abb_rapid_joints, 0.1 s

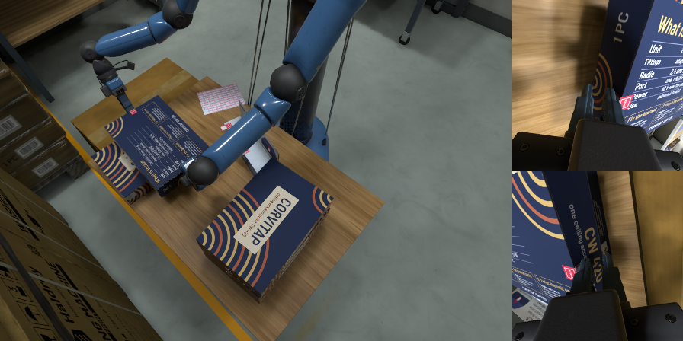R joints 37 23 59 30 -96 -26, 490 -392 769, 11 53 -84, -17 -82 -54, 15. L joints -13 33 41 34 -77 -8, 568 -19 768, -11 -53 -84, -17 -82 54, 16. Torso joints 695. Base. Camera 850 471 1694, -40 -31 -86, -59 80 -1
T_ROB_R: MoveAbsJ [37.5,22.9,58.9,29.5,-96.3,-26.1], vmax, fine, tool0;
T_ROB_R: g_MoveTo 15.4;
T_ROB_L: MoveAbsJ [-12.7,33.2,41.4,34.0,-76.7,-7.8], vmax, fine, tool0;
T_ROB_L: g_MoveTo 15.5;
Set_torso [694.5];
Set_base [0.0,0.0,0.0];

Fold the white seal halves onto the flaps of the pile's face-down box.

T_ROB_R: MoveAbsJ [38.8,23.8,57.7,29.7,-96.9,-27.3], vmax, fine, tool0;
T_ROB_R: g_MoveTo 16.0;
T_ROB_L: MoveAbsJ [-11.6,32.3,43.6,33.9,-78.0,-8.3], vmax, fine, tool0;
T_ROB_L: g_MoveTo 16.0;
Set_base [0.0,-0.1,0.0];
